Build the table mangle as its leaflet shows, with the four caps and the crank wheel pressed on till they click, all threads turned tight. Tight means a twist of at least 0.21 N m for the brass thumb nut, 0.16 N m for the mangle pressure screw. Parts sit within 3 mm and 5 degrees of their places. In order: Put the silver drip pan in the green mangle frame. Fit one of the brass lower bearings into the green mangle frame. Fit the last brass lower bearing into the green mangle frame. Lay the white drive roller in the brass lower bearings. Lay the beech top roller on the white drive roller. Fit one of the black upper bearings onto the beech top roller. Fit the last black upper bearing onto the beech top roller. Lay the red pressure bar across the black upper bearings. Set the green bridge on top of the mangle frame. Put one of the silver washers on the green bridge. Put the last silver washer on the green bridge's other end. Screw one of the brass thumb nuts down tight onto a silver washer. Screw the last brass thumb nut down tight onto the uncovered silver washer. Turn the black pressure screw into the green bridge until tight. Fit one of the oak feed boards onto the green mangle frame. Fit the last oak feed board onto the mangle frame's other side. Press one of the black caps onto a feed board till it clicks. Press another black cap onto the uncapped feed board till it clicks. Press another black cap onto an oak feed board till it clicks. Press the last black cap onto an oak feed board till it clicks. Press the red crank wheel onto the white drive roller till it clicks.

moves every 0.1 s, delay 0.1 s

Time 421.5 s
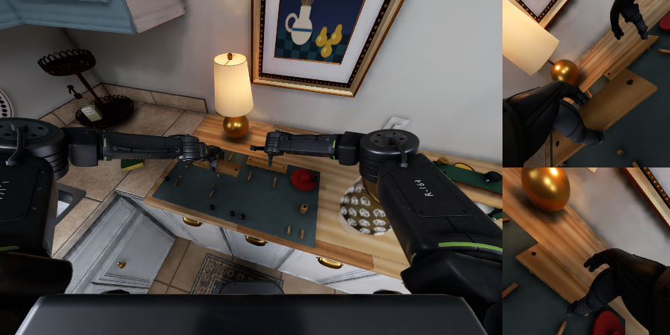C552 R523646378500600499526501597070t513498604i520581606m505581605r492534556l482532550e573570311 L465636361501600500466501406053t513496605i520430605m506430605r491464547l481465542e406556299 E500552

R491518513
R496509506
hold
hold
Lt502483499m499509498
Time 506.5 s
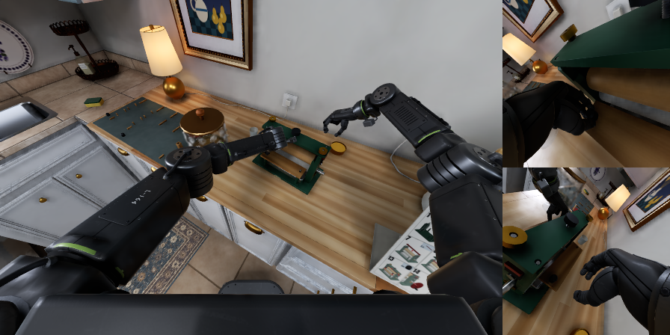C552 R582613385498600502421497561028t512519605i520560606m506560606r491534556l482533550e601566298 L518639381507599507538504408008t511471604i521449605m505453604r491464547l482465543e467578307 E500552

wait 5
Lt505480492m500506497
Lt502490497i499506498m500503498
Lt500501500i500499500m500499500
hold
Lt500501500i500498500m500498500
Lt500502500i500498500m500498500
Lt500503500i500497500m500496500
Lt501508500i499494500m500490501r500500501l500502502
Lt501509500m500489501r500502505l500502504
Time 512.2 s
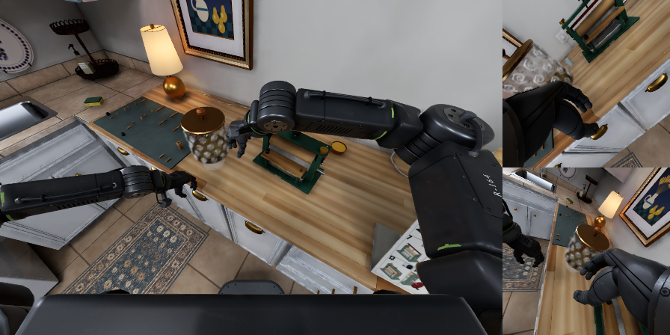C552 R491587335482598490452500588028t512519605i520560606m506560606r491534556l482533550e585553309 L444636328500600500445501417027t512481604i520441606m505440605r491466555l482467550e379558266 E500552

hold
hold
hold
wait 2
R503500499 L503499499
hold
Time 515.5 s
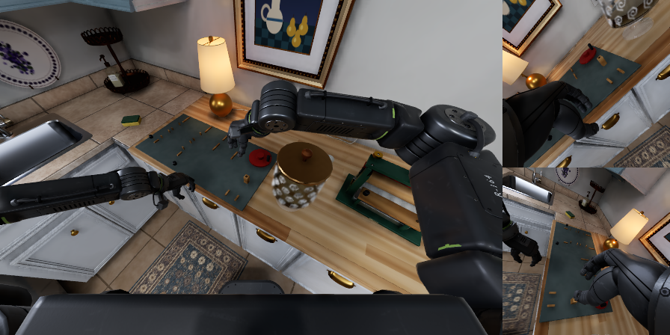C552 R491587335482598490452500588028t512519605i520560606m506560606r491534556l482533550e585554309 L443637328500600500444500417027t512481604i520441606m505440605r491466555l482467550e378559266 E500552

B536561500
B535559500
B534557500
B533555499
B532552498
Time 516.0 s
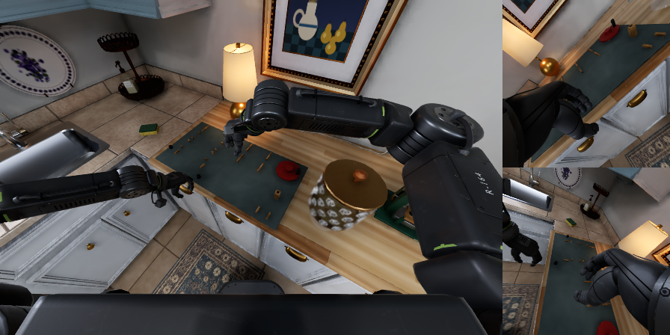C552 R488588336482598489452501588028t512519605i520559606m506560606r491534556l482533550e579554309 L440638328501600499444500417027t512481604i520441606m505440605r491466555l482467550e375559265 E500552

B529549500
B527546501
B526546504
B523541501
B521534499
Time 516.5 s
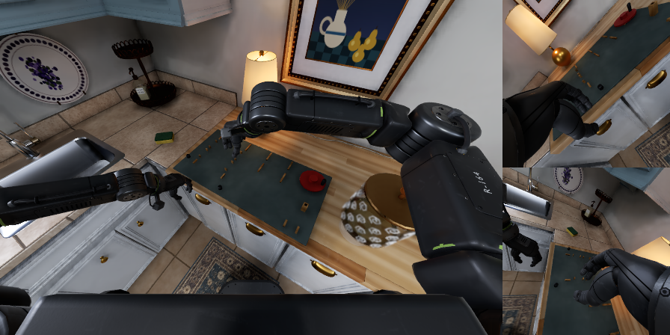C551 R488587337483598491452499587028t512519605i520559606m506560606r491534556l482533550e581555317 L440637330501600501444502417027t512481604i520441606m505440605r491466555l482467550e377560271 E500552

B519529498
B516524499
B512520499
B509516500
B506512500
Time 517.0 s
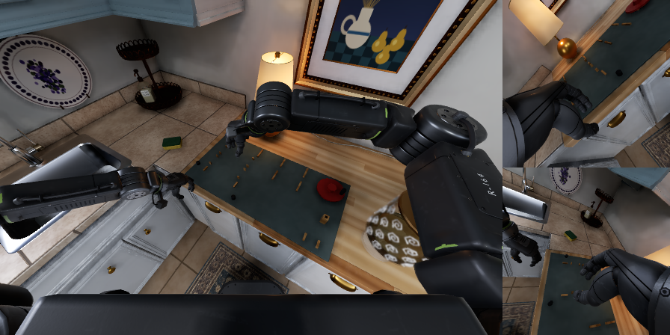C552 R488588337482598490452500588028t512519605i520559606m506560606r491534556l482533550e580555312 L440637329500600500444500417027t512481604i520441606m505440605r491466555l482467550e375560268 E500552

B503507500
hold
hold
hold
hold
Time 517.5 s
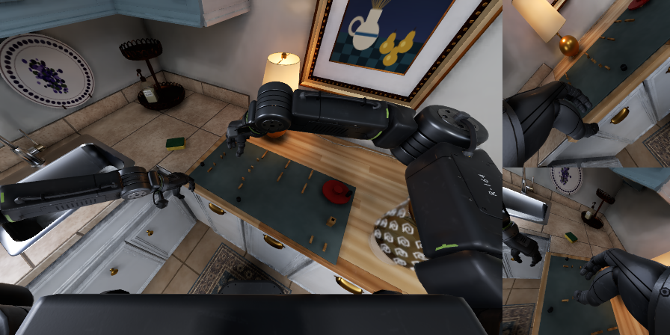C552 R489588337482598490452500588028t512519605i520559606m506560606r491534556l482533550e582555311 L441638329500600500444500417027t512481604i520441606m505440605r491466555l482467550e377560267 E500552

hold
hold
hold
hold
hold
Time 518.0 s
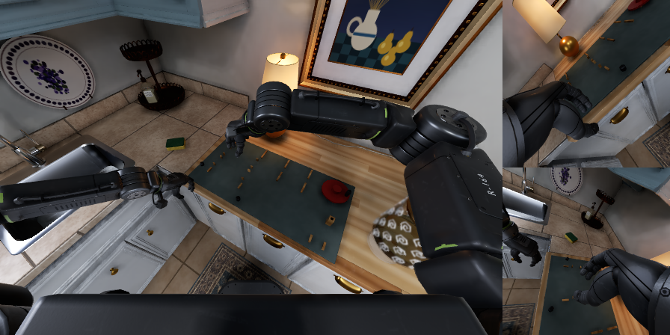C552 R489588337482598490452500588028t512519605i520559606m506560606r491534556l482533550e581555312 L441638329500600500444500417027t512481604i520441606m505440605r491466555l482467550e376560268 E500552

hold
hold
hold
hold
R498514502t500497500i500503500m500503500 L498504513t500503500i500496500m500497500
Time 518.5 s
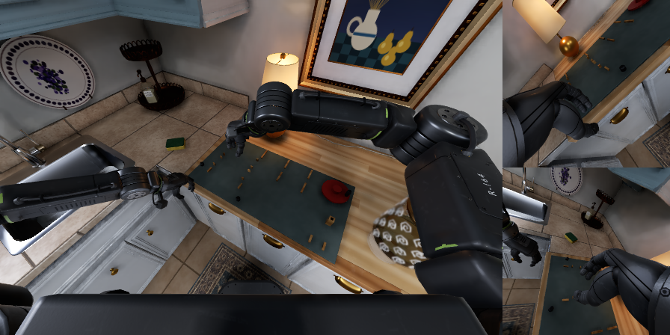C552 R489588337482598490452500588028t512519605i520559606m506560606r491534556l482533550e581555312 L441637329500600500444500417027t512481604i520441606m505440605r491466555l482467550e376560268 E500552

R498528502 L497507525500499500500
R497545502 L497511539
R497555502 L497514548
R496562501 L497515555500499500500
R496564501e505530493 L496515558500498500500e526499539
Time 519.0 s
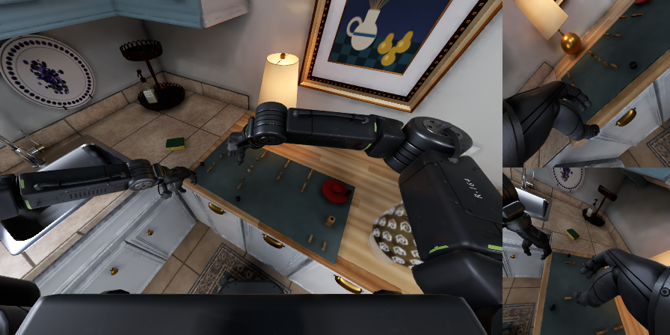C552 R489600337482598490452500588033t512516605i520562606m506563606r491534556l482533550e581562312 L440640339500600500445500417033t512484604i520437606m505438605r491466555l482467550e380560276 E500552

R496565500 L496515559e529498539
R497565500 L496515559501498500500e532499538
R497565500 L496515559501498500500e533507534
R497565501 L495515560501498501500e534516530
R497562501 L495515558e534524525
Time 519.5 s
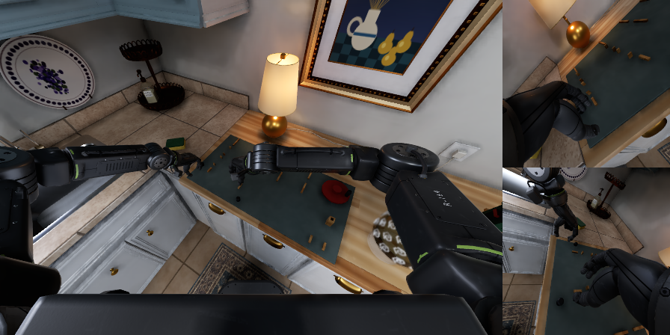C552 R487627337482598490452500588034t512516605i520562606m506563606r491534556l482533550e579576309 L439646362500600500447500415033t512484604i520437606m505437605r491466555l482467550e392562293 E500552

R497558501500500500500 L495514554500498500500
R497549501 L496513544
R498537501 L496511533
R498523501 L497508521
hold
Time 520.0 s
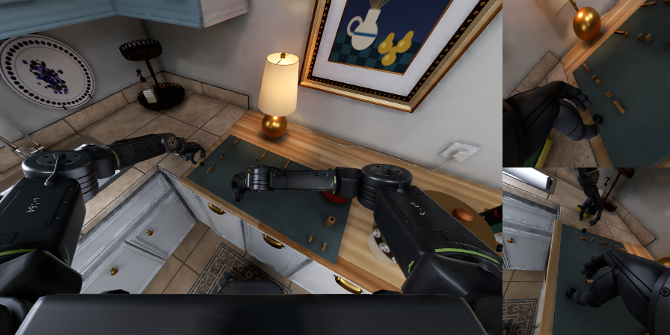C552 R487649337482598489452500587034t512516605i520562606m506563606r491534556l482533550e576588305 L438650382501600499448499414033t512484604i520437606m505437605r491466555l482467550e406574301 E500552

R499505501
hold
hold
hold
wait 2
R498502502
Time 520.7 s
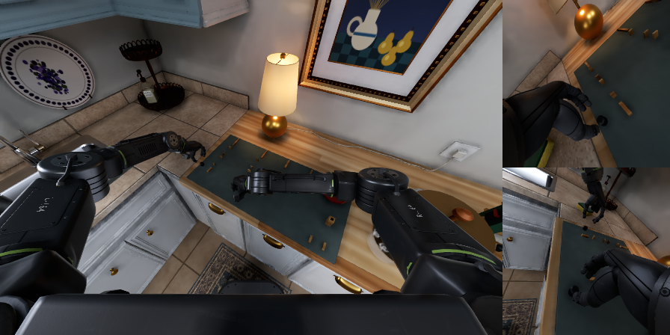C552 R487651337482598490452500588034t512516605i520562606m506563606r491534556l482533550e575590304 L438651384500600500449500414033t512484604i520437606m505437605r491466555l482467550e408576302 E500552

R497503503
R496504504
hold
hold
hold
R499503501 L499504503
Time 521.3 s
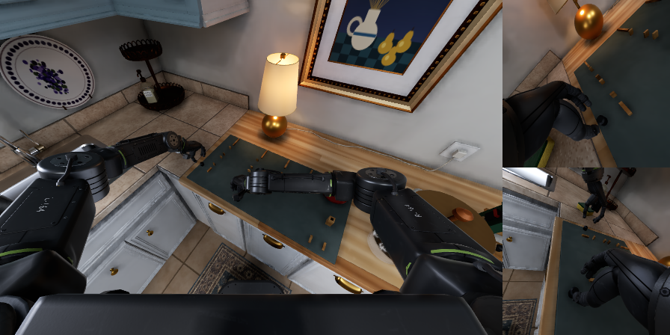C552 R486652337482598490452500587034t512516605i520562606m506563606r491534556l482533550e574590305 L438651384500600500449500414033t512484604i520437606m505437605r491466555l482467550e408576302 E500552

R500508501 L499510504
R500515502 L498517505
R500520502 L498522505
R500521502 L498524506
R501521501 L498524506501499500500
